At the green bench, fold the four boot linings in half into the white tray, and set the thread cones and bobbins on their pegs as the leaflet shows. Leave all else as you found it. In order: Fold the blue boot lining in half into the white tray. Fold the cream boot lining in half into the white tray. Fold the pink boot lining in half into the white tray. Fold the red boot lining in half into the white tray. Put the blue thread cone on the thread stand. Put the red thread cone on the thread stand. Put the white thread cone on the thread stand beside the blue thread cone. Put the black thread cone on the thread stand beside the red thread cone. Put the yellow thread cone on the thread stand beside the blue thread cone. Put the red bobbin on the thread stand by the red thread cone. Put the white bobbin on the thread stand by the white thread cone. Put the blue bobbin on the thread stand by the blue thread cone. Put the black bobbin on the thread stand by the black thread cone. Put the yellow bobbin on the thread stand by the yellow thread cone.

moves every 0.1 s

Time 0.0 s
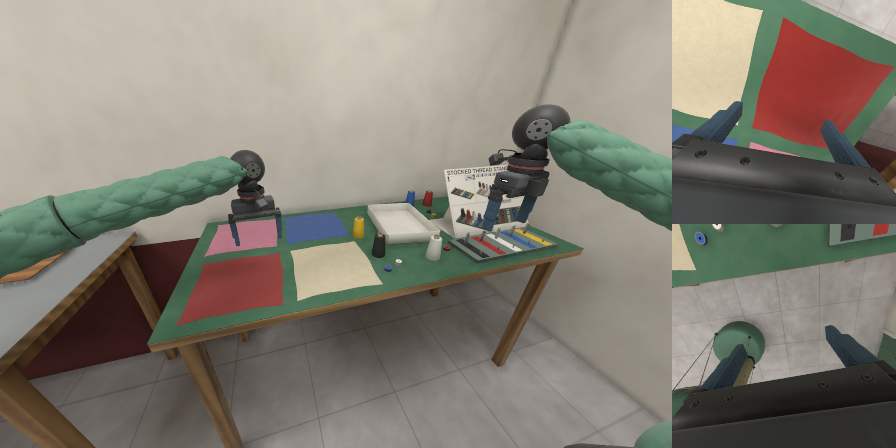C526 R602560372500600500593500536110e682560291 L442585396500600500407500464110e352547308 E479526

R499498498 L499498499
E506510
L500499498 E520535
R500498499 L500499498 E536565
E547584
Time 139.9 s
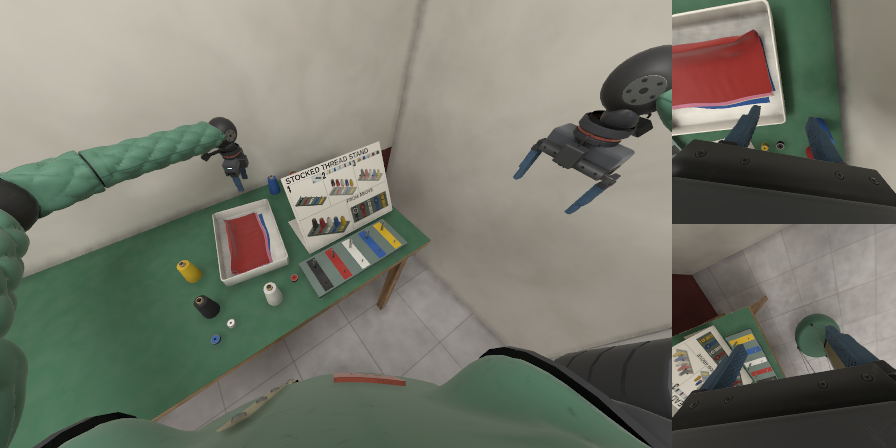C550 R612583342500600500543500410110e693547246 L407646424500600500491500600064e342570316 E492550

L510497512501482500500
L509498513500482500500
L510498514500482499500
L510499515500483500500
L512499517500483500500
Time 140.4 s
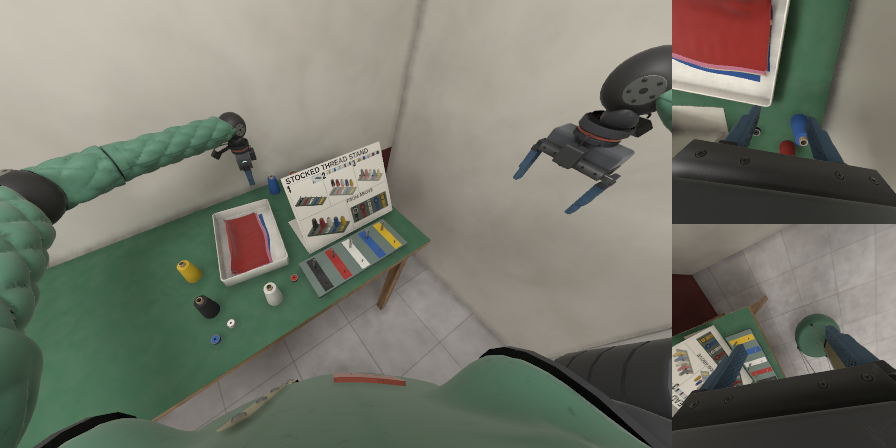C550 R612583342500600500543500410110e693547246 L413646433500600499459500591064e349571323 E492550

L515500522501485500500
L517501528501488500500e535503527
L518502533500493500500
L517503534
L515507530
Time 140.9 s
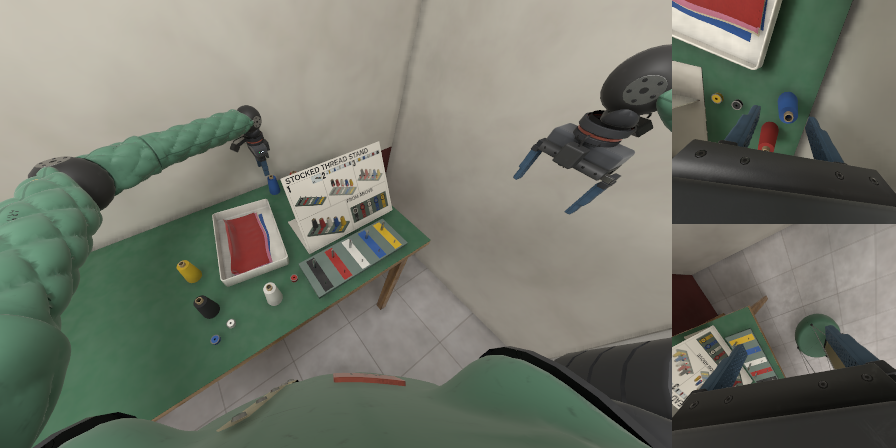C550 R612583342500600500543500410110e693547245 L423648449500600499445501584064e365573335 E492550

L511510522501500500500
L505511512
L501511504
L499506500
hold
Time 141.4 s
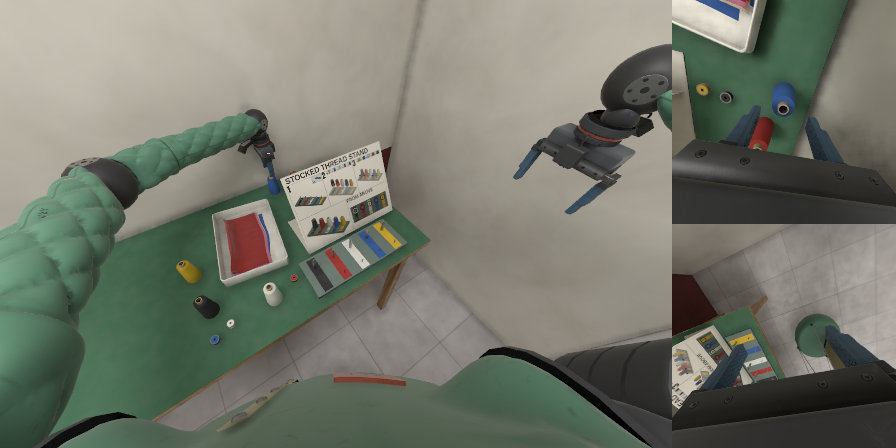C550 R612583341500600500543500410110e693547245 L425653454500600500445500584064e374576339 E492550

hold
hold
hold
hold
hold
L498499499
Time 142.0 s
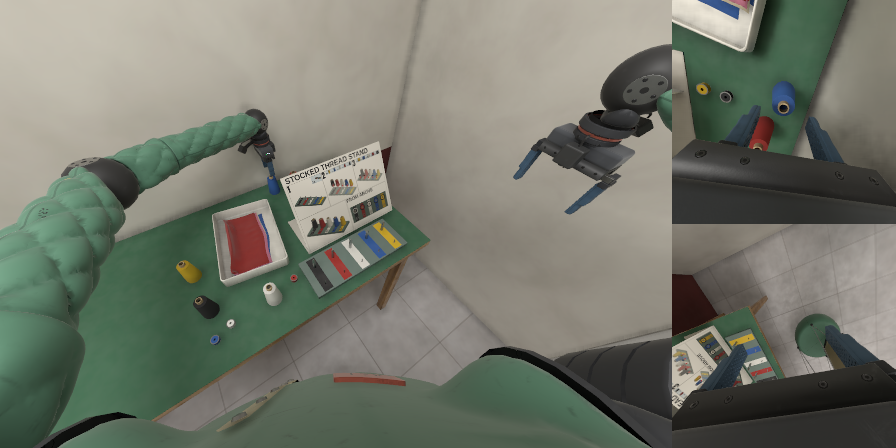C550 R612583341500600500543500410110e692547245 L425653454500600500445500584064e374576339 E492550

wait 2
L499498499
hold
L500502498
L500510498
L500518498e514510504
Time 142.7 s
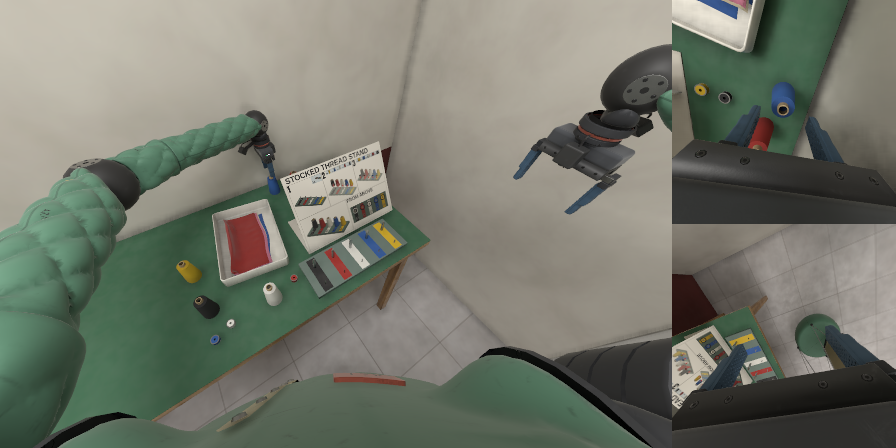C550 R612583341500600500543500410110e693547246 L425655454500600500445500584064e374577339 E492550

L500523498e516512505
L500524498e516512504
L500521498
L499514498
L499510498
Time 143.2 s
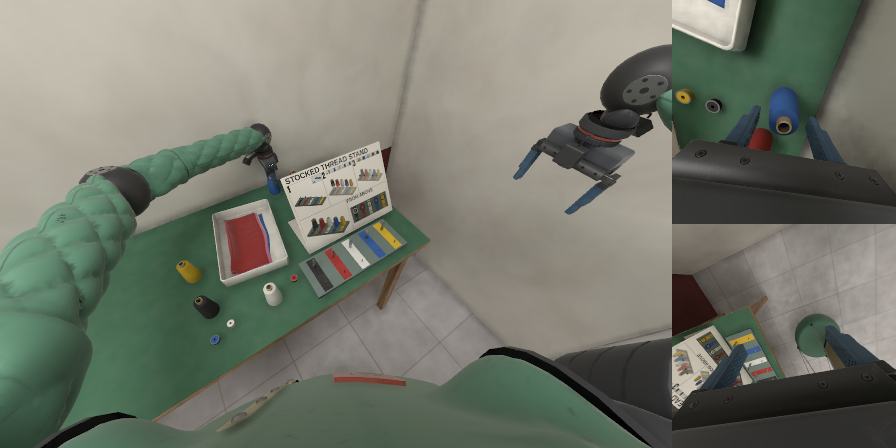C550 R612583341500600500543500410110e693547245 L425666454500600500445500584064e377582339 E492550

L499506498
L499502499
hold
hold
hold
L499498498500500500494
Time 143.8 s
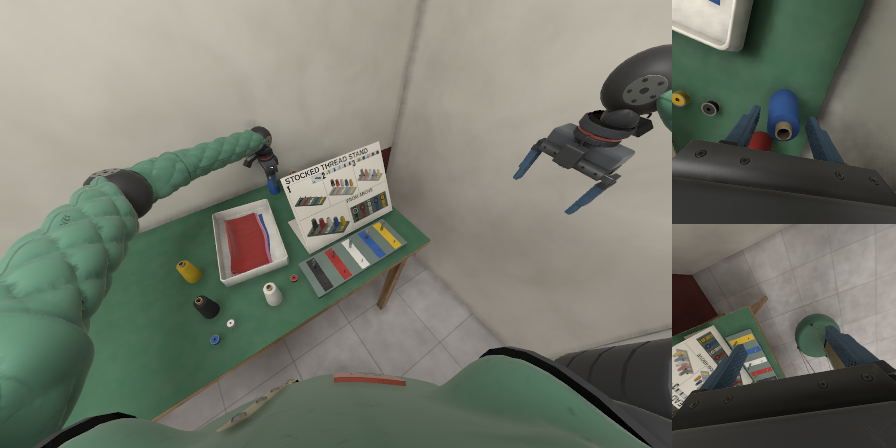C550 R612583341500600500543500410110e693547245 L425669454500600500445500584064e378583339 E492550

hold
hold
L500499499500500500494
hold
L499499499501500500494
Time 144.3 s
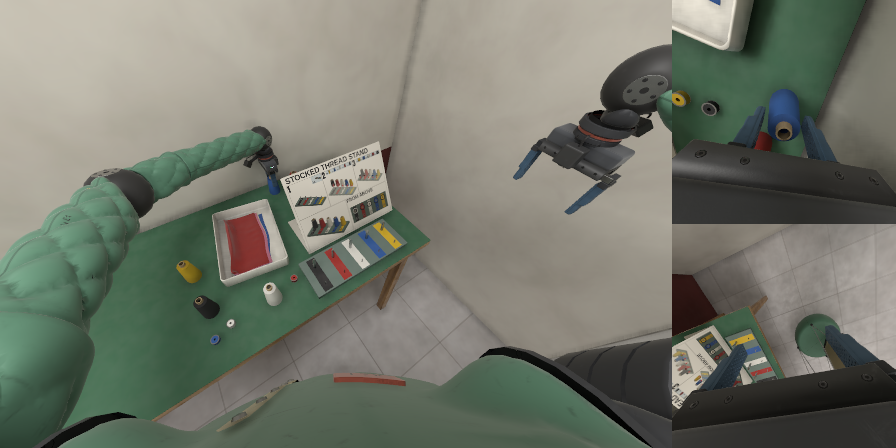C550 R612583341500600500543500410110e693547245 L425669454500600500445500584046e378583340 E492550

hold
L499498498500500500494
hold
L499498499500500500494
hold
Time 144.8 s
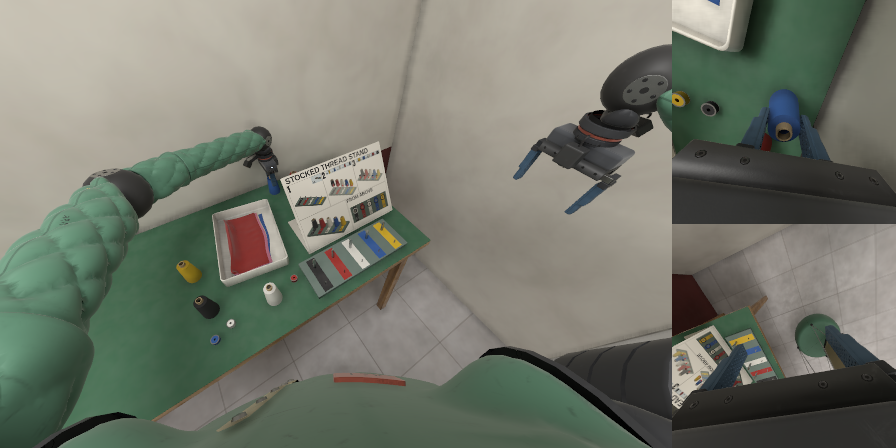C550 R612583341500600500543500410110e693547245 L425669454500600500445500584041e378583339 E492550

L500498499500500500494
hold
hold
L499498498
hold
hold
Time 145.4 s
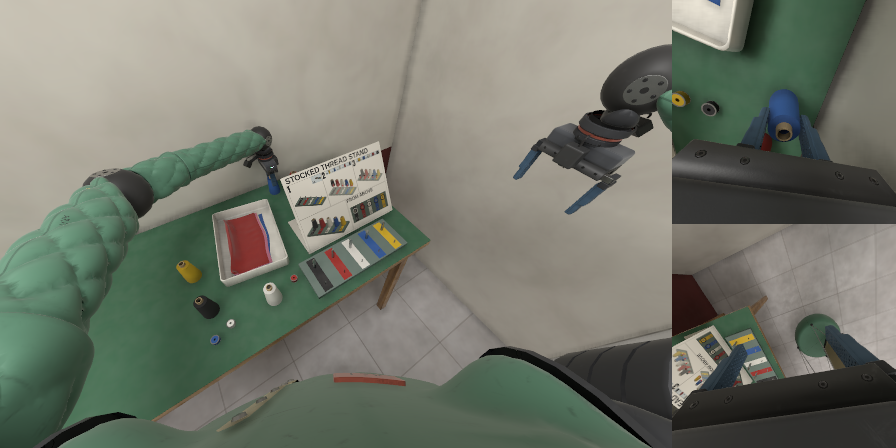C550 R612583341500600500543500410110e693547245 L425669454500600500445500584041e378583339 E492550

L499491499
L499483499
L499473499
L500467498
L501457497e500482505
